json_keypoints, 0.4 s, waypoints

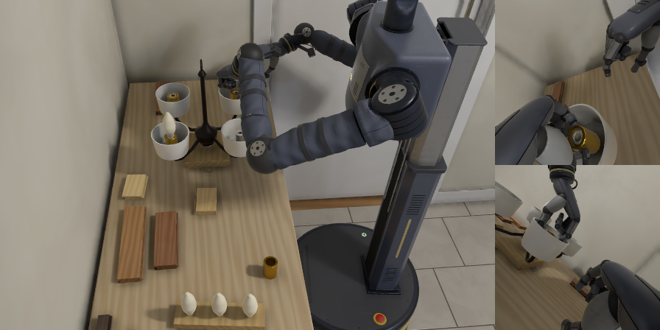R 393 -324 962, 47 24 -85, 76 38 53, 32, tips 15 14 124, 15 79 126, 6 44 74, -10 40 66, -21 39 60. L 455 -170 996, 0 0 -100, -57 82 0, 17, tips 13 -25 123, 16 -68 125, 6 -45 69, -10 -42 61, -22 -41 56. Base. Camera 389 1093 1894, 2 -72 -69, -100 -3 0
{"right": {"points": [336.2, -352.9, 1064.2, 373.3, -334.2, 948.6, 412.8, -314.5, 976.2], "thumb": [15.2, 14.4, 124.1], "index": [15.3, 79.4, 125.5], "middle": [6.3, 43.6, 74.4], "ring": [-9.9, 40.4, 66.0], "little": [-21.5, 39.3, 59.7]}, "left": {"points": [454.8, -169.4, 1116.4, 444.6, -154.4, 996.4, 465.6, -185.1, 996.5], "thumb": [13.4, -24.6, 123.3], "index": [15.7, -68.4, 124.7], "middle": [6.5, -45.2, 69.2], "ring": [-9.6, -42.5, 61.3], "little": [-21.6, -40.9, 55.9]}, "base": [0.0, 0.0, 0.000]}

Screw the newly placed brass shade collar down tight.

{"right": {"points": [336.1, -353.0, 1064.1, 373.2, -334.4, 948.6, 412.7, -314.7, 976.2], "thumb": [15.4, 14.3, 124.1], "middle": [6.1, 43.5, 74.6], "ring": [-10.0, 40.2, 65.5], "little": [-21.1, 39.6, 59.6]}, "left": {"points": [454.4, -169.5, 1116.9, 449.0, -161.4, 996.9, 460.4, -178.1, 997.0], "thumb": [9.1, -46.7, 118.3], "index": [20.6, -46.9, 118.0], "middle": [6.4, -45.3, 68.5], "ring": [-9.7, -42.4, 60.5], "little": [-21.4, -40.9, 56.0]}, "base": [0.2, 0.0, 0.000]}
